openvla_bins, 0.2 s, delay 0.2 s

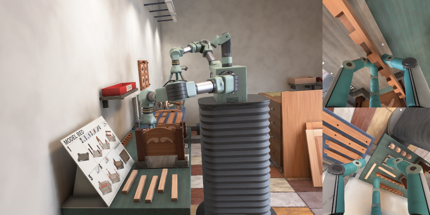R 123 -178 1918, 8 98 17, -12 18 -98, 52, tips 0 -34 147, 29 17 147, -29 17 147. L -72 178 1422, 4 98 18, -99 1 13, 13, tips 0 22 146, 6 -9 141, -6 -9 141. Base. Camera 506, -8 -98 -17

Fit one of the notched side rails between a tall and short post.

128 128 128 128 128 128 94 128 128 128 128 128 128 128 128 128 128 129 128 128 128 128 0 128 128 128 128 128 128 128 128 128 128 128 128
